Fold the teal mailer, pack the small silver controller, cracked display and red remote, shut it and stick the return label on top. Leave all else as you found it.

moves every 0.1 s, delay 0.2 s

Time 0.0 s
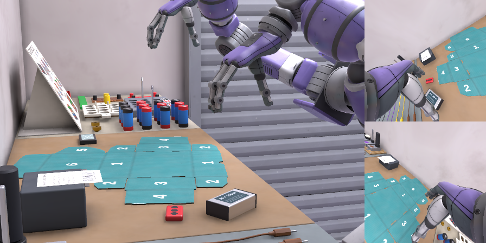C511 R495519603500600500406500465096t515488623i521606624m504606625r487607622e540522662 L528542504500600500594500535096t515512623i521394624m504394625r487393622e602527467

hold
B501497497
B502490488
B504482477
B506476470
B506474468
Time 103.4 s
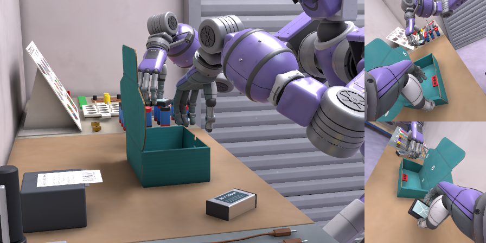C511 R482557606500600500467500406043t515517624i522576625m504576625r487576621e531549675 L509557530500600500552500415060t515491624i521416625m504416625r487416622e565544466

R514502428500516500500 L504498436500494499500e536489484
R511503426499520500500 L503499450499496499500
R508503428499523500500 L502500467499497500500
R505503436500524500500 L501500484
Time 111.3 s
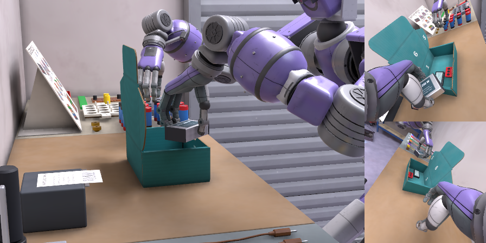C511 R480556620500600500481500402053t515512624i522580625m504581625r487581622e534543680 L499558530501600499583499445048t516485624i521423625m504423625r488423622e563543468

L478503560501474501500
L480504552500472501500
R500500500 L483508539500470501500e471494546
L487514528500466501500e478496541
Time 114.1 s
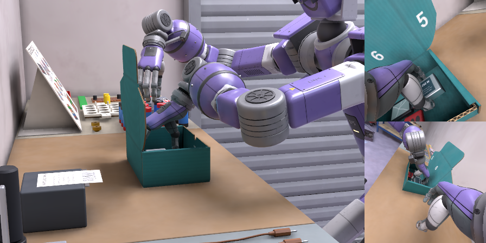C511 R480556620500600500481500402053t515512624i522580625m504581625r487581622e534543680 L484585565500600500597500524057t515490624i521418625m503418625r487417622e538548502

L500454500e493470501
L502450498500505500500e495461494
L505460495500514500500e502471484
L508474488500525500500e511487472
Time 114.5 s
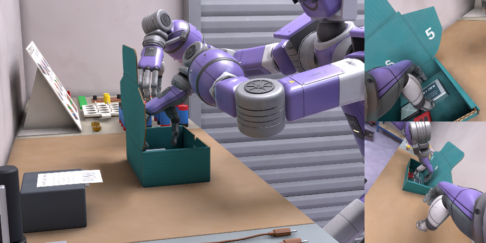C511 R480556620500600500481500402053t515512624i522580625m504581625r487581622e534543680 L484569565500600500597500523057t515490624i521418625m503418625r487417622e536537501

L512482480500536500500
L515489471501537499500e527509456
L516494461501530499500e532511456
L517497451500524500500e539508454
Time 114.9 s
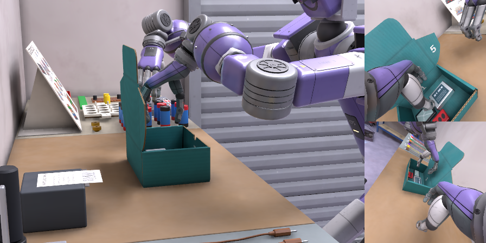C511 R480556620500600500481500402053t515512624i522580625m504581625r487581622e534543680 L489559558500600499598500482057t515490624i521418625m503418625r487417622e544535486

L520498440500521500500e547505453
L524499430500520499500e555503454
L525499426500519499500
L524499427500517499500
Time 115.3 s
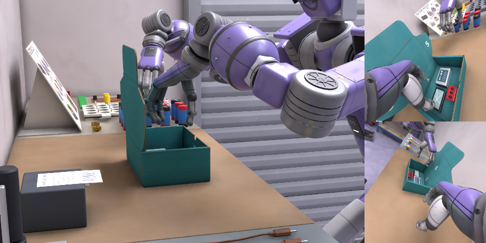C511 R480556620500600500481500402053t515512624i522580625m504581625r487581622e534543680 L497557535500600500585500447057t515490624i521418625m503418625r487417622e565538466

L524500430500515499500
L520500441500512499500
L516500451500510499500
L511500468499507499500
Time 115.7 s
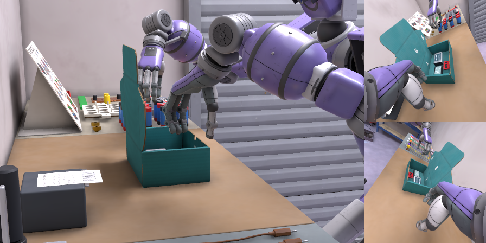C511 R480556620500600500481500402053t515512624i522580625m504581625r487581622e534543680 L507556508500600500571500430057t515490624i521418625m503418625r487417622e582537457

L504500487499503500500
L500501498
hold
hold
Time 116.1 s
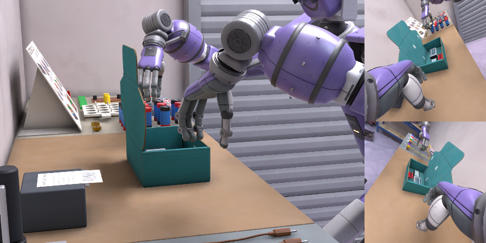C511 R480556620500600500481500402053t515512624i522580625m504581625r487581622e534543680 L512556493499600500563500423057t515490624i521418625m503418625r487417622e590536454

L500500500
R499498499500498500500t500498500i499503500m500503500r501503500 L499498501500502500500t500502500i500497500m501497500r500497500
R497486494498490502500t500492500i499509500m500508500r501508500 L494486504501510502500t500506500i500493500m501493500r500493500
R493473488497481504500r500508500 L488473507501519505500r500494500e475494507
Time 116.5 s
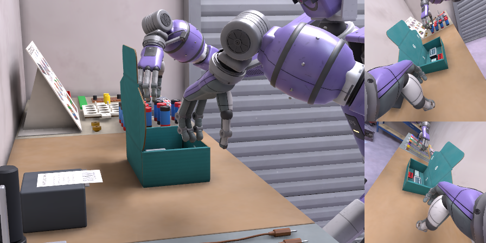C511 R480556620500600500483500402054t515512624i521581625m504581625r487582622e534543680 L512556494500600500562500422058t515490624i521417625m504417625r487416622e589536454

R490465483496474505500 L483464510501526507500m500496500
R488461479495469506500e468477464 L480461513501531508500
R487466475495467507500e472466466 L477467515501532508500
R485474472495467507500e476463464 L474475517501532508500
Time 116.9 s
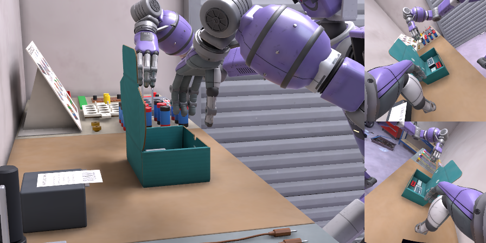C511 R476541612494599492521494402069t514505624i521589625m504589625r487590622e522537667 L505541498490599504529507404070t515495624i521411625m504411625r487410622e574533460

R481485466494467507500e477465456 L467485522501534509500
R478493460494467507500e480464446 L461493526502534509500e452476543
R482500463496476506500e486473451 L466500526501524506500e463479539
R489503468498488504500 L475504523500512504500e477488529
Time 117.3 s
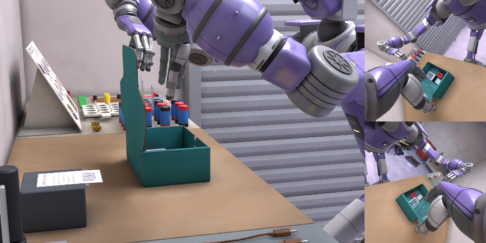C511 R469534599491598481562490422070t514505624i521589625m504589625r487590622e514525654 L493534506483598512483509402070t515495624i521411625m504411625r487410622e557527471

R495511475499496502500 L484511520
R498519481500499501500 L490518515500501501500
R500521486 L493521513
R502518490 L496519510
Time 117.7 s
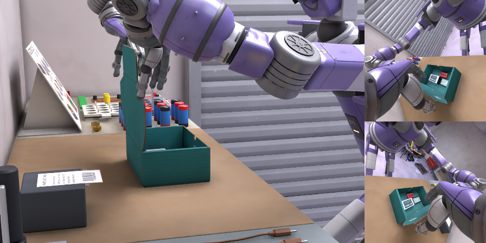C511 R465538585491597476575491434070t514505624i521589625m504589625r487590622e509520636 L482538517481597516466509407070t515495624i521411625m504411625r487410622e545523485

R502510494 L499511506
R501504498
hold
hold
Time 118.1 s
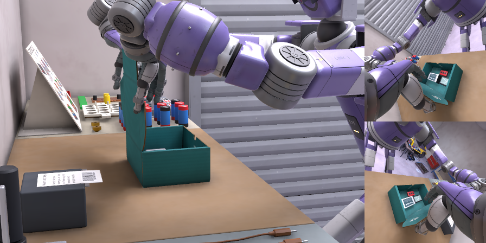C511 R466543582490597476575492434070t514505624i521589625m504589625r487590622e509524637 L481543520481597516466509407070t515495624i521411625m504411625r487410622e544527485

R502499499497511499500 L502499501503489501500
R505498498494522498500 L504498503506478502500
R510497499492526498500e513518545 L508497505507474502500
R513496499492525498500t501500500 L510496507507475502500
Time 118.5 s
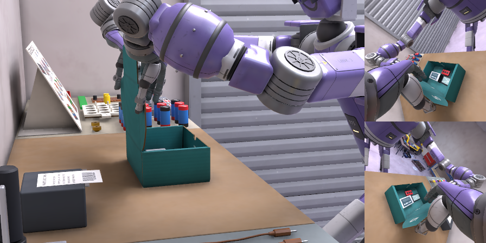C511 R466543581488596475567489426070t514504624i521589625m504589625r487590622e510525640 L481543520478596517477511403070t515495624i521411625m504411625r488410622e546528482

R513497498492526498500 L510496509508474502500e531512473
R513497494492525498500 L509497512508475502500
R516497488494519498500t503501501 L509497518507481501500
R518498483496513499500t504501501 L508498524505487501500r498500500
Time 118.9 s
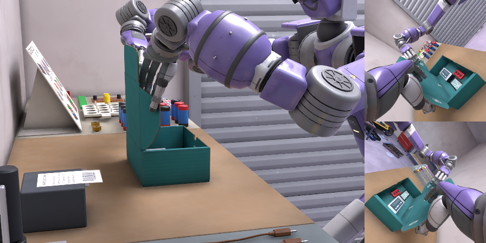C511 R471542580480594471534479408070t513504624i521589625m504589625r488590622e516533658 L485542523468594516514521403070t513496624i521411625m504411625r489410622e559535470

R516499477497507500500t504503501 L503499527t503497500
R511500477t502504500i500499500m500499500r500499500 L498500525501498500500
R501500495t500511500i500495500m500497500r500494500 L499500505t502494500r500499500
R493501515500498499500t500519500i500491500m500495500e504498507 L502501484500502500500t500494501
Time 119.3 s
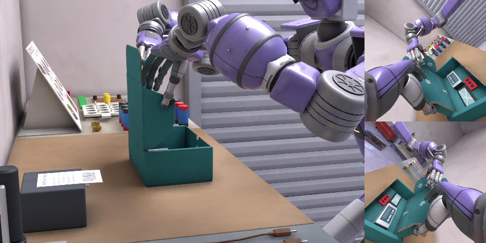C511 R478541572476592469518473405074t516500624i521589625m504589625r487590622e520534664 L487541534465592515529527408074t516500624i521411625m504411625r487411622e563537467

R487502524503490500500t499502500i500501500m500501500r500502500 L500502473497510499500t500495501r501500500
R485502522505482501500t498497500 L496502473495518498500t500496501
R489501513504486501500t498492500 L496501484497514499500
Rt499496500 L499501495t499501500
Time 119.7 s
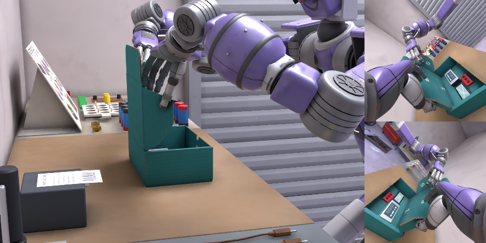C511 R474541579480593470531477408065t515508625i521587625m504588625r487588622e518533662 L487541526468593517517523404068t516493625i521411625m504411625r487410622e561537468

Rt500499500 Lt499503499
hold
R500499501500499500500t501497500i500504500m500504501r500503500 L500498500t500499500i500503500m500503500r500503500
R504489503t500491500i500509500m500509501r500509500 L505489500t500494500i500506500m500505500r500505500e502490497
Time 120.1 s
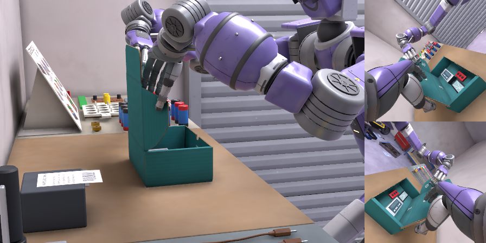C511 R473541580481594470535478409070t515504625i521589625m504589625r487590622e517533661 L487542525469593517513522403069t515495624i521411625m504411625r488410622e561537469

R509478506500500500500t500490500i500510500m500510500r500509500 L511477500m500505500r500505500e503487496
R507475514500502497500 L514466499501501503500i500505500m500505500r500505500e504488496
R501479523500505492500t500498500 L514460501503502507500t500495500i500505500m500505500r500505500e504488496
R494486527499511482500 L511459510507503517500i500503500m500501500r500504500e509496493
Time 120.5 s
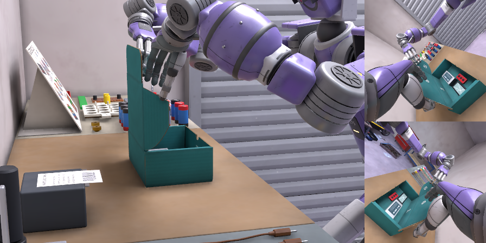C511 R475534583482594470534478409089t515494625i521599625m504599625r487599622e518530662 L490532524467593518512523403058t515490624i521417625m504416625r488416622e562532467

R490495526498516473500 L508463521510505526500t501481498i500510499m500505499
R488503523496518472500 L504470525512506531500t500498500i500502500m500501500
R487511521493520475500 L498474525514507533500t501486498i500509499m500507499
R485527517489521478500 L486479523514507533500t499508501i500496501m500500501
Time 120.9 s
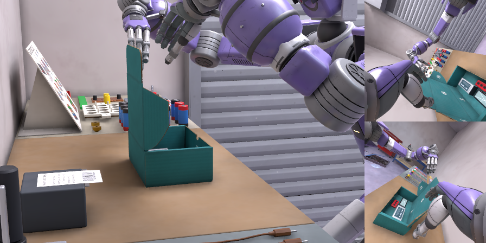C511 R472531595509594468504468405090t515494625i521600625m504599625r487599622e519529664 L493515533439572532495537407040t516478624i521425625m504421625r488419622e566535465

R482541515487522480500e518526521 L475483521513507532500
R484538511489518485500e516521517 L468489517511505526500
R490527507493512491500 L468495513508503519500i500498500
R496514502497506496500 L473503509504502510500
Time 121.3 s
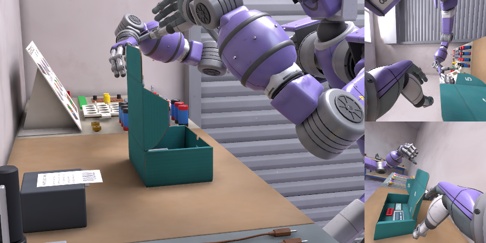C511 R467543600522584450468458415090t515494625i521600625m504599625r487599622e524536671 L485506541420535548469544416047t515483624i521422626m504421625r488420622e562545469

L478510507502501504500
L483514505
L487513503
L494507501
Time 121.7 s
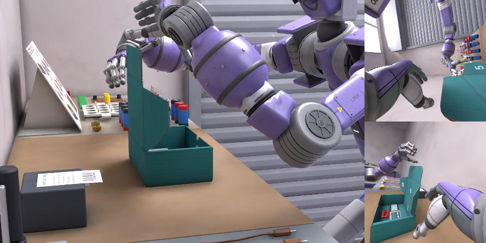C511 R465548601523580444459456420090t515494625i521600625m504599625r487599622e527540673 L473508545417521552461545420050t515485625i521421626m504421626r488420622e553553480

hold
L500500500
hold
L501501500
L504504501
L509506502e508503493
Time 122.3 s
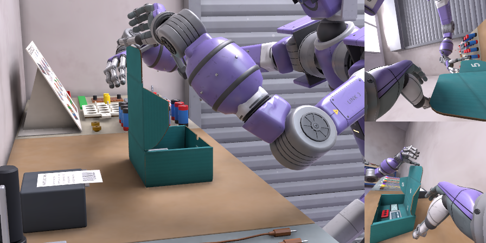C511 R465548601523580444459456420090t515494625i521600625m504599625r487599622e527540673 L471510546417521552461545419050t515485625i521421626m504421626r488420622e553554481

L517506504
L524504506
L529504507
R500500499 L532505508
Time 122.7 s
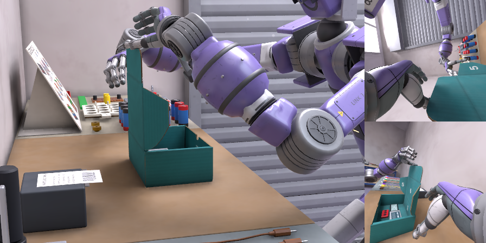C511 R465548601523580444459456420090t515494625i521600625m504599625r487599622e527540673 L477512547417521552461544419049t514485625i521421626m504421626r488420622e558557478

R502500494 L530508508t502501500
R505501488500500499500 L528510507
R508501482 L524512506e519505489
R509502478 L521515506500500499500t503502500
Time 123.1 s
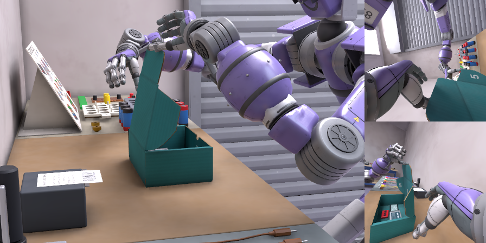C511 R466548599523580444459456420090t515494625i521600625m504599625r487599622e527540673 L490515551417521551461544419049t513485624i521421626m504421626r488420622e566560472

R512503476 L519519505501500496500t504502500
R514503477 L516522503503501492500
R515504483 L512525501505501483500t506503500
R514505491 L505526499507500476500t506504500
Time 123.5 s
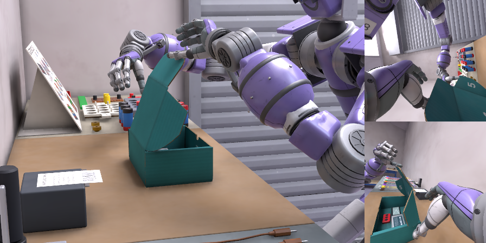C511 R471549589524580445459457420090t515494625i521600625m504599625r487599622e527542673 L500521553418524551463546419048t512483624i521421626m504421626r488420622e574562468

R510503496 L500529499506500478500t505505500
R506501499500500499500 L495530498504500485500
R503501500 L490530497502500492500t506507501
R502501500500499499500 L487528497t506508501
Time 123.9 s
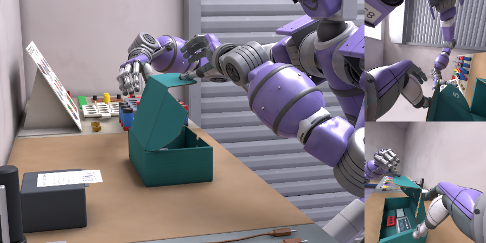C511 R476550586523580444459457420090t515494625i521600625m504599625r487599622e529542675 L503531553426541554477560423047t514482624i521421626m504421626r488420622e578562466

L490518498t505508501e500508505
L495507499500500499500t502508501e499501501
Lt501507500e499499500
Ri501499500 Lt500507500
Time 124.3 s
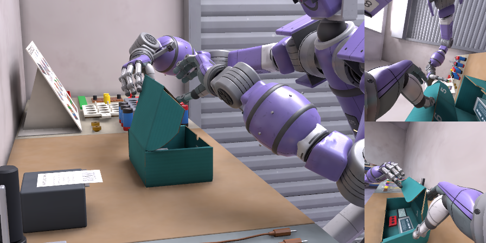C511 R477550586525580445459457420090t515494625i521600625m504599625r487599622e529543675 L499542552429545555481563424049t518485624i521421626m504421626r488420622e579567469

Lt499506500
R499498500501500498500t500502500m500497500r500497500 L499498497t498508500i500497500m500497500r500498500
R493487498502500492500t500507499m500491500r500492500e490490491 L505480488t498511500i500495500m500495500r500496500
R485474496503500486500t500511499m500487500r500488500e480483480 L509461478t497511499m500495500r500496500
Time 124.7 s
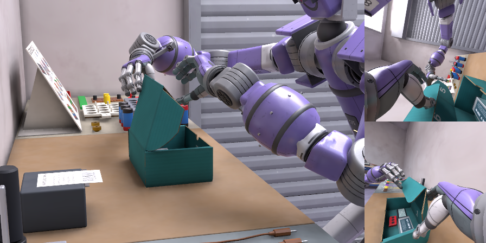C511 R477550586525580445458458420090t515494625i521600625m504599625r487599622e529542675 L499542552430546555482563424051t518487625i521421626m504421626r488420622e579566468

R479470497504500484500t500511499m500488500r500489500 L497453471
R477472499505500483500t500505500m500495500r500495500 L483453466t497505499
R482481504503500488500t500502500i500498500m500500501r500499500 L483469465501500496500t498502500
R489489509502500495500t501513500i499490501m500497500r500499500 L492486464502498491500t499497501e503485492
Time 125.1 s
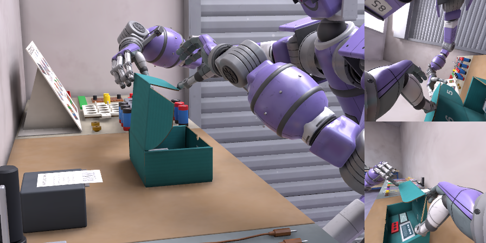C511 R472541585539576448452469418074t515505624i521599625m504587625r487588622e522537667 L500528544429546554482562424064t516495624i521416626m504416626r488416622e579559465

R493494515501500499500t502530497i499481502m500492499r500499500 L502496462504495480500t500494501e516481485
R494497518t500501500i500499500m500498500r500498500 L506502461506494469500t501494501e519477484
R494499517i500499499 L504506465507493464500t501496500e514476487
R495500513 L499509471507492463500e506479492
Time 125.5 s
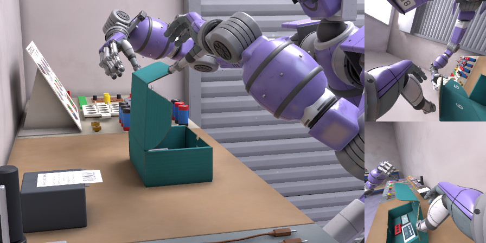C511 R466535590548573451449478417044t516524623i521586627m504581625r487586622e517531660 L497520525439558554500568427063t515494625i521416626m504416625r488416622e581549460

R496501507t500495501i500501500m500501500 L491514477507492463500e495483498
R496502503t500498500i500495500m500501500 L483520481507492463500e486488503
R495505502t500499500 L476528482507492461500e477491508
R495507501 L472533483507492461500e471493512
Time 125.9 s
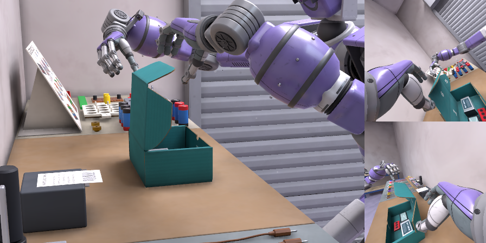C511 R464535594548573451449477417061t515511624i521589626m504584626r487585622e517531660 L497524514467576556540565436061t515491625i521416626m504416625r488416622e581543458

R495510500 L473535485506493464500
R496513499 L477533488504494471500
R497520498 L483526497503495481500
R499526496 L490518506501497491500
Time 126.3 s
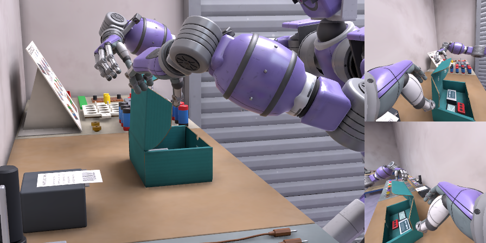C511 R462539595548573451449478417060t515510624i521584626m504584626r487585622e516532659 L487540506510576564580533449061t515491625i521416626m504416625r488416622e567540465

R500519497 L495511506
hold
L500500501500500500500
hold
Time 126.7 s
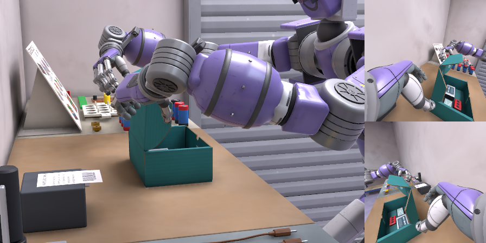C511 R461547594548573451449478417060t515510624i521584626m504585626r487585622e517536659 L483547507518573566585522453061t515491625i521416626m504416625r488416622e564541467

R501500499 L500500502
R508500490499501502500 L501500513500501503500
R516500480499501504500e509504515 L501500524499501505500
R517500477499501504500 L501500528499501504500
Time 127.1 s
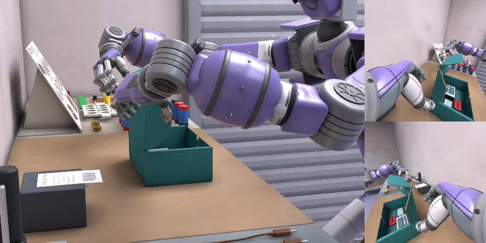C511 R462547593547573451449477417060t515510624i521584626m504585626r487585622e517536659 L483547509517573566585523453061t515491625i521416626m504416625r488416622e564541467

R514500477 L500500527
R511501478 L499501525500500501500e498500501
R510501479499500501500 L500501523
R512501479499500504500 L502501523499500504500t500499500
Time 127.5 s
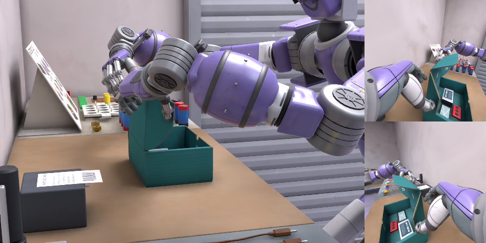C511 R469547582543575449449474418063t515507624i521584626m504585626r487585622e519538663 L483547522515575565583526451061t515492624i521416626m504416625r488416622e564543467

R515501481498500507500m500499500r500498500 L505501523498500507500
R518503487497500513500t501509500i500496500m500498499r500495500 L511503519497500513500t501496500
R521505495495500519500t501515500i500493500m500496500r500495500 L516506514496500519500
R523508501494500523500 L520509510495500524500t502495500
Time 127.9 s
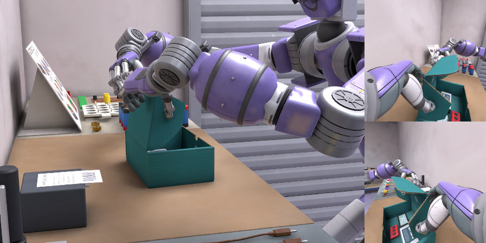C511 R475548574534578447452466419062t514507624i520585625m504584625r487583622e522540666 L485548531506578562580534450063t514493624i521416626m504416625r488416622e566545466

R523512503493500526500t501507500i501496500m500497500r500498500e527509529 L522511508494500527500
R522515504493499527500i501496500m500497500r500496500 L521514506494500527500
R521518505494499528500t500501500r500496500 L520518505494500527500t502496500
R519520505494500527500t500501500i501498500m500499500 L518520503494500527500e534513493
